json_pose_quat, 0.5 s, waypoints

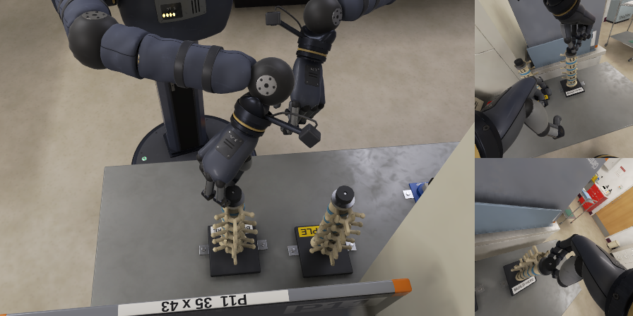R 643 -55 248, 0 0 -100, 42 -91 0, 10, tips 4 35 121, 24 62 124, 5 56 122, -10 43 56, -22 42 51. L 498 102 228, -7 -41 -91, -98 18 -1, 31, tips 16 -15 108, 16 -79 108, 6 -44 74, -10 -40 66, -21 -39 59. Base. Camera 1015 -173 926, -53 19 -82, 33 94 1
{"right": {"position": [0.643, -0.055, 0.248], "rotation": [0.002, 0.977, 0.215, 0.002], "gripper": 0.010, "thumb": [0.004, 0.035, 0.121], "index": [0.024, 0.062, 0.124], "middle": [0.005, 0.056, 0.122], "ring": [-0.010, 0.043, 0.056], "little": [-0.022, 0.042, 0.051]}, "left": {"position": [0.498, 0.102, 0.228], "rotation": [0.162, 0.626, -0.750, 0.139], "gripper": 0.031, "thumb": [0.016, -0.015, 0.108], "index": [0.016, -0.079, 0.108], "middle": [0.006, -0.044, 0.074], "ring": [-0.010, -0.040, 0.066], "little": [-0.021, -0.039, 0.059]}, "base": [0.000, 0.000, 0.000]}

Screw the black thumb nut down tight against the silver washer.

{"right": {"position": [0.647, -0.050, 0.249], "rotation": [-0.001, 0.999, 0.048, 0.002], "gripper": 0.000, "thumb": [0.017, 0.064, 0.110], "index": [0.021, 0.044, 0.118], "middle": [0.005, 0.043, 0.118], "little": [-0.021, 0.042, 0.051]}, "left": {"position": [0.500, 0.103, 0.226], "rotation": [0.163, 0.626, -0.749, 0.139], "index": [0.015, -0.079, 0.108], "little": [-0.022, -0.039, 0.058]}, "base": [0.000, 0.000, 0.001]}
